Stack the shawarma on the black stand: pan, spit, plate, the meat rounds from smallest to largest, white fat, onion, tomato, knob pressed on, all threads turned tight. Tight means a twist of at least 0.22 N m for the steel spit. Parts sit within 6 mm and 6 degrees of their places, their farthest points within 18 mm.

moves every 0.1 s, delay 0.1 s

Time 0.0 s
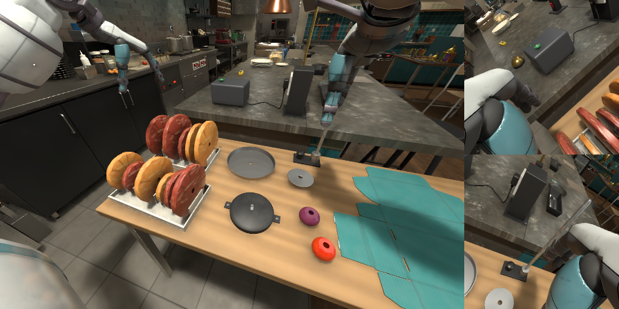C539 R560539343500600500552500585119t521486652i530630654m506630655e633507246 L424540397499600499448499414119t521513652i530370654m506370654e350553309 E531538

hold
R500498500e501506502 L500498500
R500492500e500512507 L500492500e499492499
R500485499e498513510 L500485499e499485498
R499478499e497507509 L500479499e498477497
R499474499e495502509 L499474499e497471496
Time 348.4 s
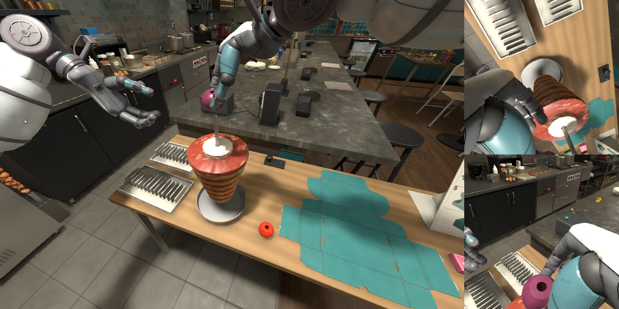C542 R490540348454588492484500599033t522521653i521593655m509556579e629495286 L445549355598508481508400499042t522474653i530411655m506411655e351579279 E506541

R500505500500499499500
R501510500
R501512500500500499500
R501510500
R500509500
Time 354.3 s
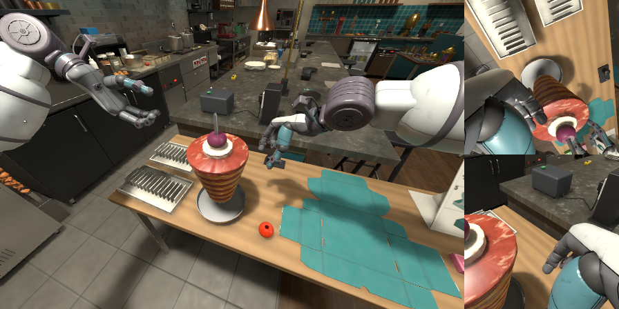C542 R530592346458590484487511599049t522511653i521605655m509555593e653522268 L445548354598509481509400499042t522474653i530411655m506411655e351579279 E506541

R506548477501501500500e510526490 Le500499499
R505548474502501501500e510529488
R504546470503501501500e511531485
R504544468504502502500e512533481
R504543465504502502500e513533478
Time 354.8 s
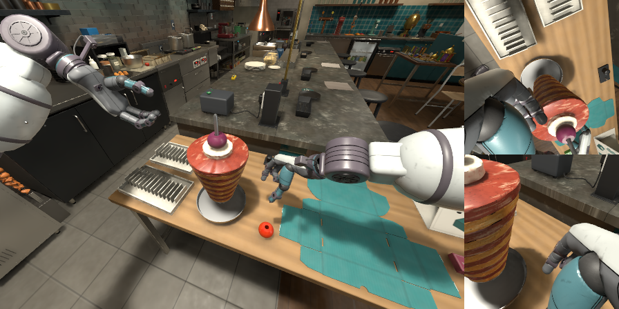C542 R532615335457590488489508599049t522511653i521605655m509555593e657534263 L445549355598508481508400499042t522474653i530411655m506411655e351579279 E506541

R505542465504502502500e512533476
R506542466504502502500e510535474
R505538472504502502500e507530478
R503531482
R502521492501501501500
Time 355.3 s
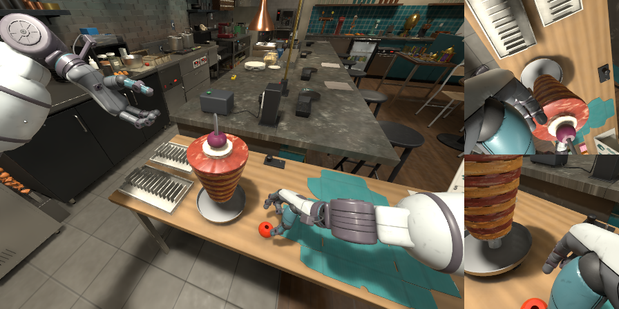C542 R535636318454589496492500600049t522511653i521605655m509555593e663551252 L445549355598509481509400499042t522474653i530411655m506411655e351579279 E506541

R500510498
hold
R500499500
hold
R499504500
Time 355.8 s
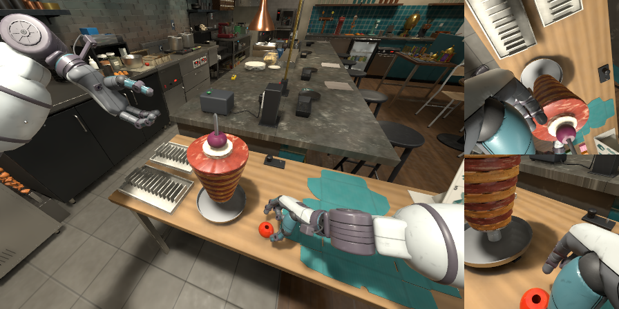C542 R535640317453588497493500600049t522511653i521605655m509555593e663555250 L445549355598508481508400499042t522474653i530411655m506411655e351579279 E506541

R495512500
R494517500
R497518500
R499516500
R500513500
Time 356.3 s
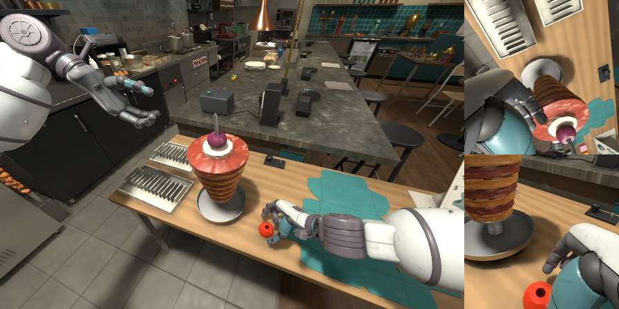C542 R533647317453588496493500600049t522511653i521605655m509555593e662559252 L445549355598508481508400499042t522474653i530411655m506411655e351579279 E506541

R500508500
R500503500
hold
hold
Rt500503500i500496500
Rt500505500i500495500
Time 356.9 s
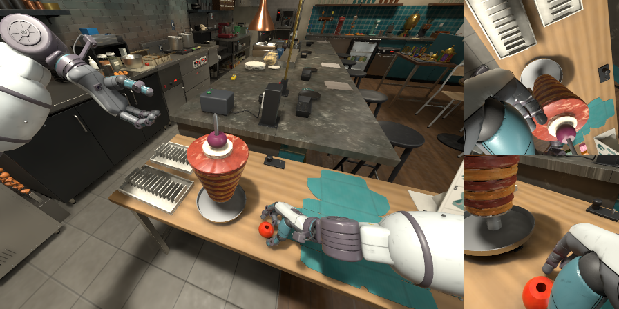C542 R533649317453588497493500600048t522511653i521604655m509555593e661561252 L445549355598508481508400499042t522474653i530411655m506411655e351579279 E506541

Ri500495500
Rt500504500i500495500
Rt500504500i500495500
Rt500504500i500495500
Rt499504500i500495500
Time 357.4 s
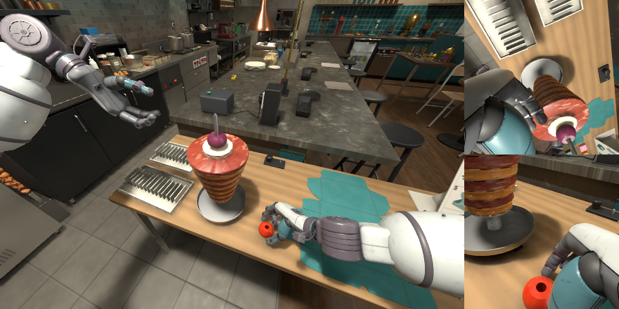C542 R533649317453588497493500600038t522518653i521596655m509555593e661561252 L445549355598508481508400499042t522474653i530411655m506411655e351579279 E506541

Rt500504500i501495500
Rt500504500i501495500
Rt500501500i500498500
Rt500506499i500494499m500500497
Rt501510498i501490498m500499496
Rt501511498i501489498m500499496
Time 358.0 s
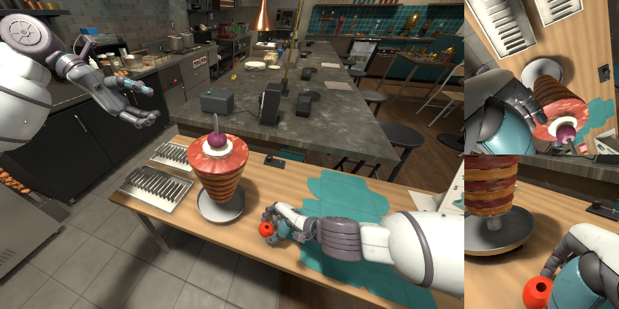C542 R533649317453588497493500600033t521520653i522592655m509555592e661561252 L445549355598508481508400499042t522474653i530411655m506411655e351579279 E506541

Rt501512498i502488498m500500496
Rt501512499m500500496
Rm500500496
Rm500500496
hold
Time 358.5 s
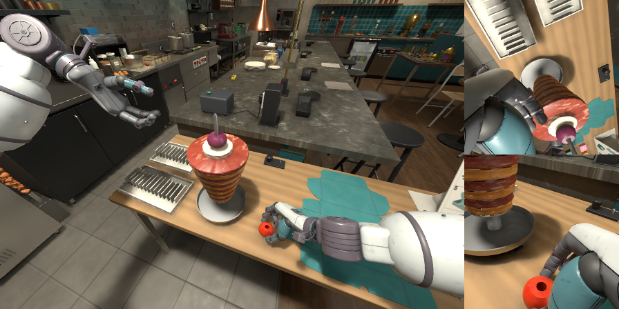C542 R533649317453588497493500600029t522523653i522591654m509554585e661561252 L445549355598508481508400499042t522474653i530411655m506411655e351579279 E506541

Rm500500496
R500499499
Re500496502
Rm500501498
hold
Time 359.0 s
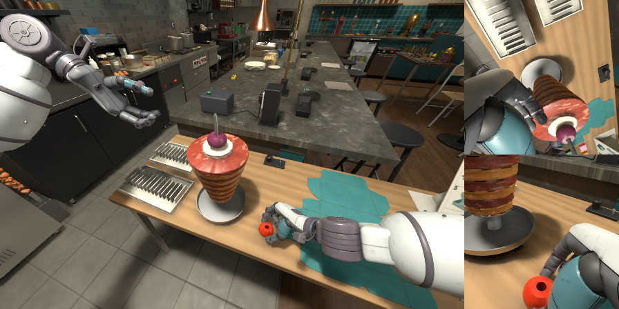C542 R533649317453588497493500600029t522523653i522591654m509554580e661561252 L445549355598508481508400499042t522474653i530411655m506411655e351579279 E506541

hold
R500488500
R500475501
R500464503500498500500
R499458506500495500500e504472499
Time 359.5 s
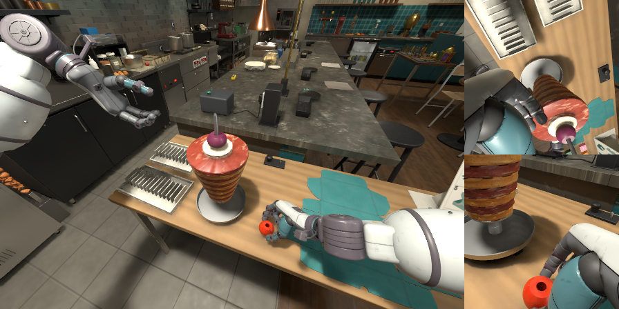C542 R533643317453588497493500600029t522523653i522591654m509555579e662556251 L445549355598508481508400499042t522474653i530411655m506411655e351579279 E506541

R498453512500491500500e503463503
R498450517500489500500e501463504
R497447518500488500500e500466503
R497445516499488500500e499466503
R496443513500489500500e499465502
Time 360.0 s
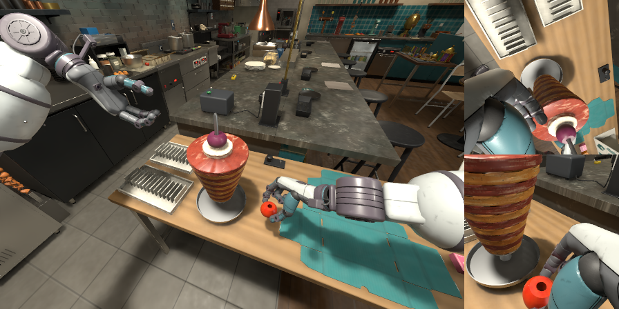C542 R532620323454588490478500598029t522523653i522591654m509555579e663542252 L445549355598508481508400499042t522474653i530411655m506411655e351579279 E506541

R496442509500491500500e498466501
R495442506500493500500e497469500 Le500500500
R494444504499494500500e497472500
R492444502499495500500e495476502
R491443502499496500500e496477502
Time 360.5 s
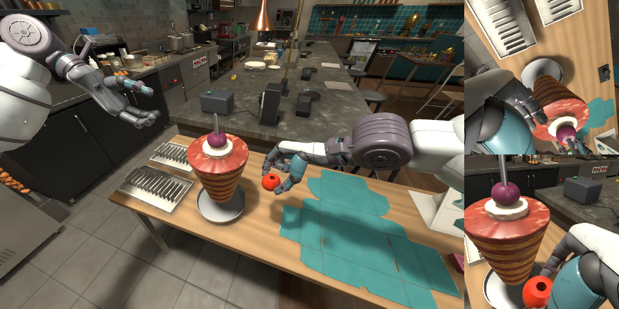C542 R530590327457589483463500593029t522523653i522591654m509555579e662525253 L445549355598508481508400499042t522474653i530411655m506411655e351579279 E506541

R489444501e493478505
R487443502e492475506
R484446502e490475509
R480446504e487472512
R475450507500501500500e483470517
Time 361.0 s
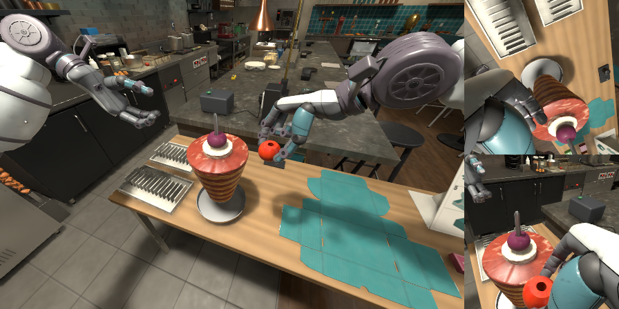C542 R524561328457588481460500592029t522523653i522591654m509555579e658513256 L445549355598508481508400499042t522474653i530411655m506411655e351579279 E506541

R470454512500503500500e478468522
R464461518500504500500e472468528
R460470524500503500500e466469533
R456482529e464476537
R456492532500499501500t502511499i501489499m500501500e462484539
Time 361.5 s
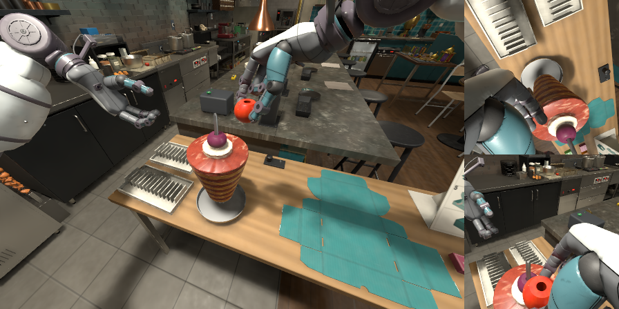C541 R508538335457589483464501593029t522523653i522591654m509555579e644496269 L445549355598509481509400499042t522474653i530411655m506411655e351579279 E506541

R464501528500497501500e468494534
R474504521501495501500e477501526
R487504512
hold
hold
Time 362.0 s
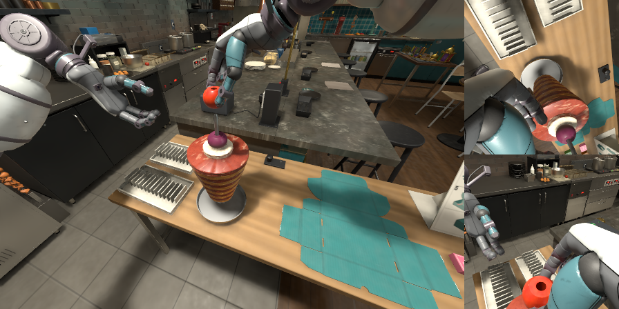C542 R491538347458588480459501591030t522523653i522591655m509556579e630493284 L445549355598508481508400499042t522474653i530411655m506411655e352579279 E506541

hold
R500507500502500500500
R499513502502500499500
R499515501
R500511501501500500500
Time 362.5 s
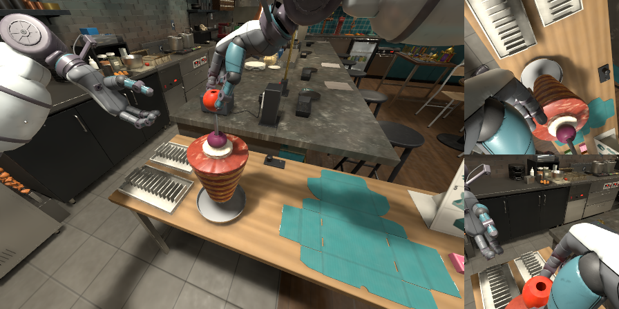C542 R491540348458589482459499591030t523523654i522591655m509556579e630494284 L445549355598508481508400499042t522474653i530411655m506411655e351579279 E506541

R500510500
R500509499
R500509499
R500510500e500500500
R500512500
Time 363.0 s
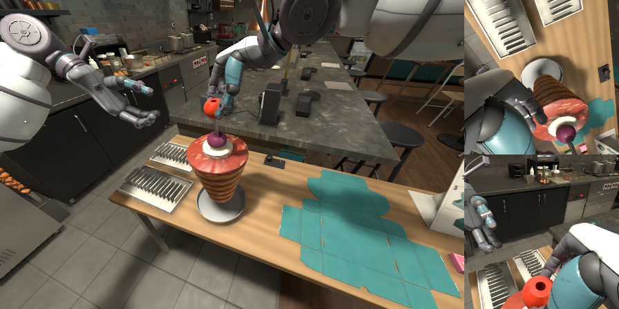C542 R491545348457589483459498591030t523523654i522591655m509556579e630496285 L445549355598508481508400499042t522474653i530411655m506411655e351579279 E506541

R500514500
R501515500
R501515500
R500515499
R500515499
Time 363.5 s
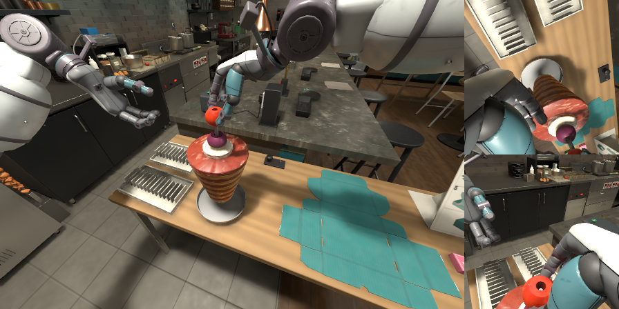C542 R491552348457589483459498591029t523524654i522591655m509556579e631497286 L445549355598508481508400499042t522474653i530411655m506411655e351579279 E506541

R500514500t499510498i501488498
R500514500e499502502
R500513500
R500512499
hold
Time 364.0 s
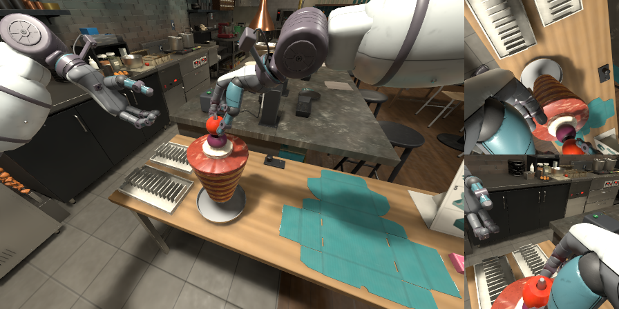C542 R491559348457589483459498591029t522524653i522591655m509556579e631500287 L445549355598508481508400499042t522474653i530411655m506411655e351579279 E506541

R501504500
hold
hold
R500502500t500507499i501491499
Rt500502500i500497500
Rt500499500i500501500
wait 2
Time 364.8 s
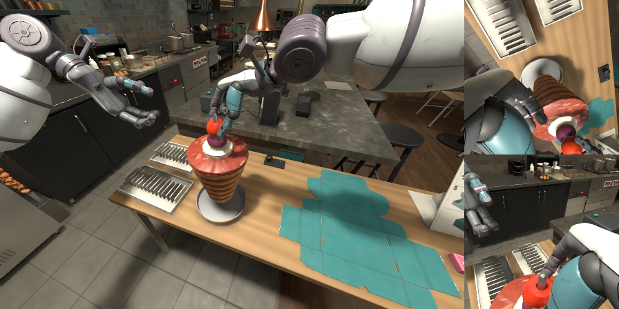C542 R491560348457589483459497591032t522522653i522592655m509556579e631500287 L445549355598508481508400499042t522474653i530411655m506411655e351579279 E506541

Rt500499500i500501500
Rt500497500i500502500
Rt500493500i500507500m500499504
Rt499490500i499511499m500500507
Rt499491500i499510500m500500507
Rt500496500i500505500m500500507
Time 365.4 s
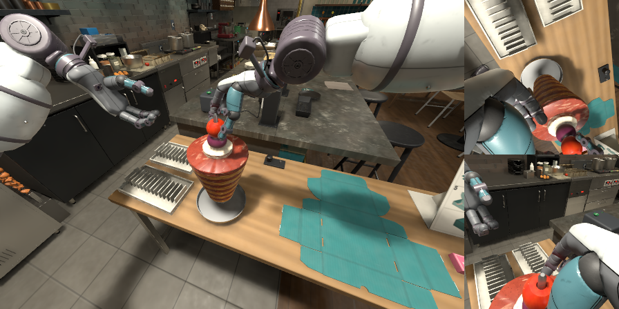C542 R491560348458589483459498591045t522513653i521602655m509556584e631500287 L445549355598508481508400499042t522474653i530411655m506411655e351579279 E506541

Rt500499500m500499506
Rm500499505
hold
Rm500500502
hold
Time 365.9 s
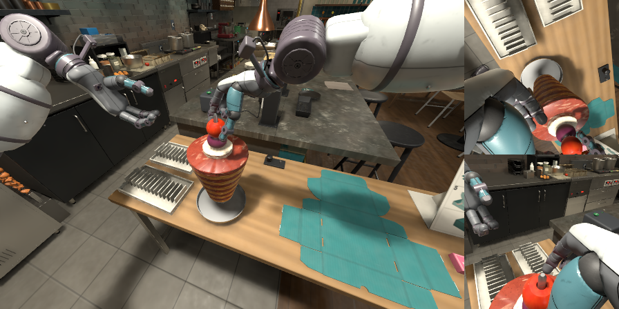C542 R491560348458589483459498591049t521511653i521605655m509555593e631500287 L445549355598508481508400499042t522474653i530411655m506411655e351579279 E506541

R502499500
R509494504
R520488508
R534487514500502500500e518503482
R543492517500505499500t500502500i500499500
R545505520499511499500t500506500i500495500
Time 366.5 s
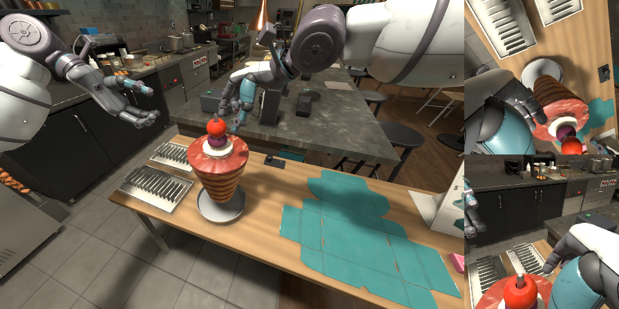C542 R501556352457589484461498592049t521511653i521605655m509555593e635501283 L445549355598508481508400499042t522474653i530411655m506411655e351579279 E506541

R541517521499516498500t500509500i500492500
R536527521499519498500t500505500i500491500e510501488
R532530521500519498500t500504500i500495500
R530533522500519498500t500503500i500497500
R527536522500519498500t500503500
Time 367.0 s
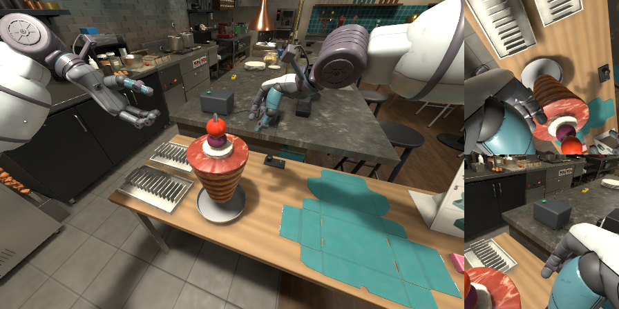C542 R521567363456590495489500599036t521519653i521596655m509555593e643504275 L445549355598508481508400499042t522474653i530411655m506411655e351579279 E506541

R525538523500520498500t500501500i500496500e498511508
R523539523500520498500t500505499i501492499m500500497e496512511
R521539523500519498500t500499500i500499500m499500500e493513514
R519541524500519498500t500500501i500503500m500500501
R519541524500520498500t500499500
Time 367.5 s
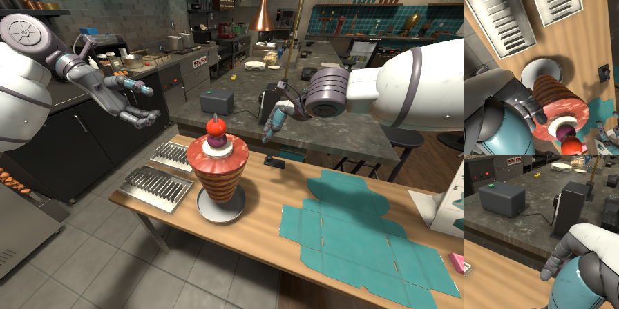C542 R534586376459591509523501597031t521522653i522591655m508554592e643511279 L445549355598509481509400499042t522474653i530411655m506411655e351579279 E506541

R518541524500520498500e489520520
R518542525500519498500e484519523
R517542525500519498500e484519523
R516541525500520499500e482521523
R516541525500520499500e481522523
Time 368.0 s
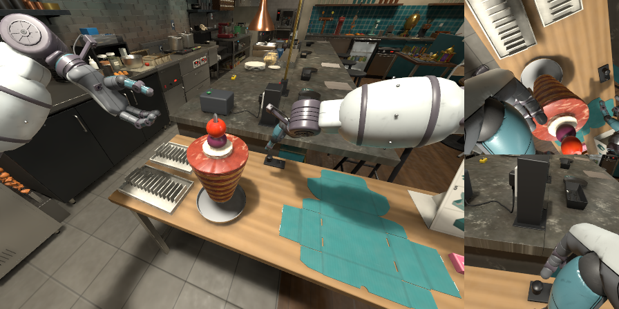C542 R544608389466592521555501584032t521522653i522594655m509555593e637521289 L445549355598509481509400499042t522474653i530411655m506411655e351579279 E506541

R516541525500519498500e478521524
R516541524500519498500e478524523
R515541522500520499500e476526523
R513540520500519499500e476524521
R508533514500515498500e479520517
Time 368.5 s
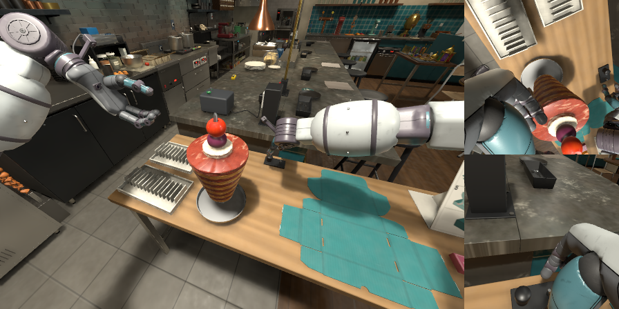C542 R554628401476592530580502560032t521522653i522594655m509555593e627533300 L445548354598509481509400499042t522474653i530411655m506411655e351579279 E506541

R504526507500511498500e483517513
R501514503501506499500e489508508
R500505502e496503503
hold
R499501499
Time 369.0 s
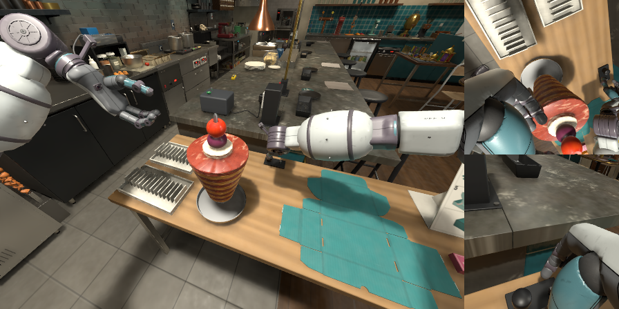C542 R556637405482593533587500549032t521522653i522594655m509555593e620540305 L445549355598508481508400499042t522474653i530411655m506411655e351579279 E506541

hold
hold
hold
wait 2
R496504507
R493507513
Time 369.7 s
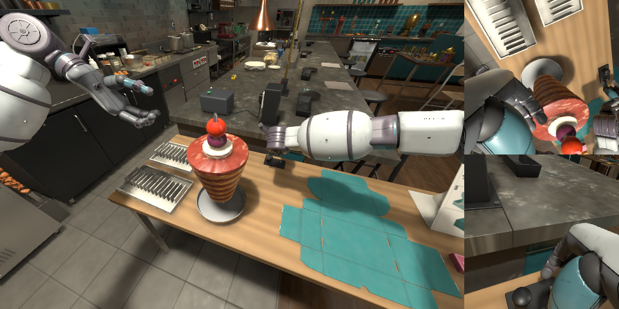C542 R556637405482593533587500549032t521522653i522594655m509555593e620540305 L445548355598508481508400499042t522474653i530411655m506411655e351579279 E506541

R492511516
R494512514
R496514509e490507506
R499515503e493507504
R500513500e496506502
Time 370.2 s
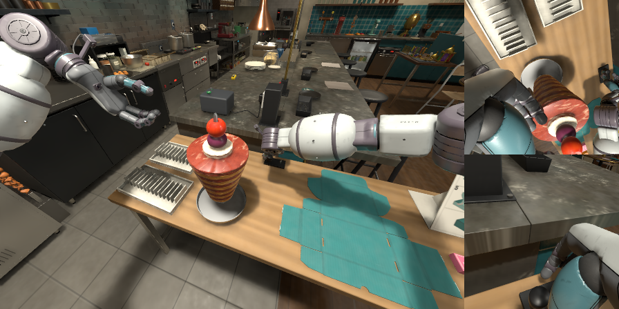C542 R552643411482593532587500549032t521522653i522594655m509555593e614544309 L445549355598509481509400499042t522474653i530411655m506411655e351579279 E506541

R500510499
R500505500
R500502500
hold
Rt500502500i500498500
Rt500505500i500495500
hold
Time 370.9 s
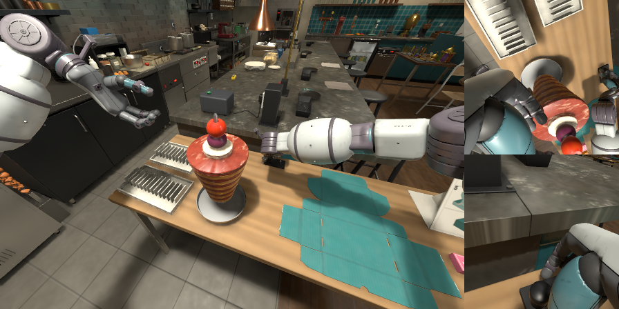C542 R553647411482593533587500549032t521522653i522594655m509555593e613546310 L445549355598508481508400499042t522474653i530411655m506411655e351579279 E506541

Rt500504500i501495500
Rt500503500i501495500
Rt500503500i501495500
Rt500503500i500495500
Rt500503500i500496500
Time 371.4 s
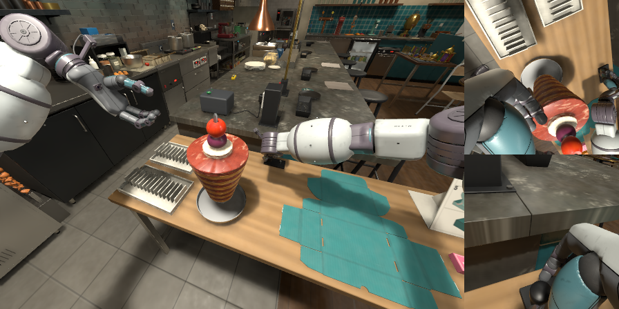C542 R552647411482593533587500549022t522528653i523586655m509555593e613546310 L445549355598508481508400499042t522474653i530411655m506411655e351579279 E506541

Rt499503500i500496500
Rt499504500i500495500
Rt500504499i500496499
Rt501514497i502486496m500500497
Rt503525493i504476492m500499496
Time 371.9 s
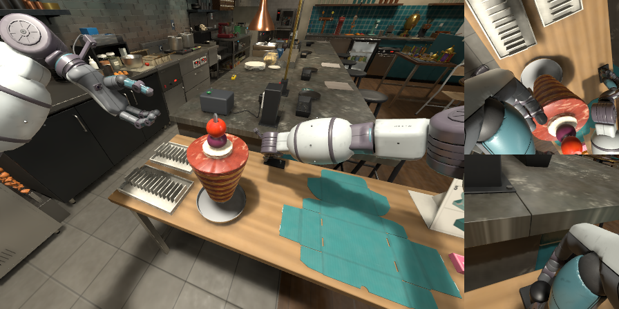C542 R553647411482593533587500549017t521531653i523582655m509555593e613546310 L445549355598508481508400499042t522474653i530411655m506411655e351579279 E506541

Rt503528492i504473491m500499496
Rt504529491i505473490m500500496
Rm500500496
Rm500500496
Rm500500496
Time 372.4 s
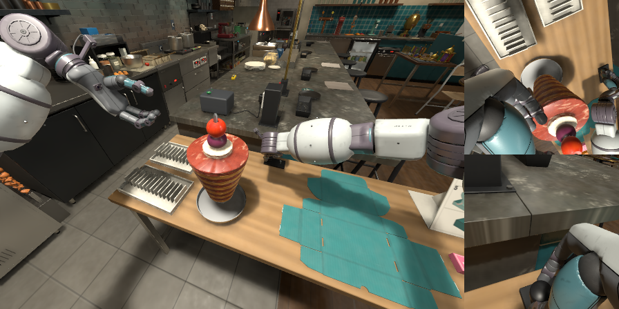C542 R552647411482593533587500549014t521532653i524579654m509554587e613546310 L445549355598508481508400499042t522474653i530411655m506411655e351579279 E506541

hold
Rm500500496
hold
hold
Rt505529491m500501498
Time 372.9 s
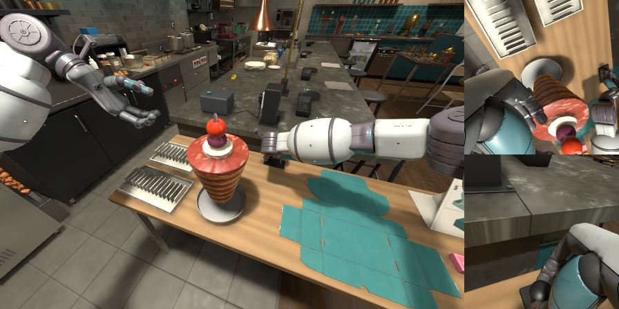C542 R552647411482593533587500549014t521532653i525579654m509554580e613546310 L445549355598508481508400499042t522474653i530411655m506411655e351579279 E506541

hold
hold
R501488500
R500476500
R498465497500499500500e507479496
R496462492500497500500e508475495
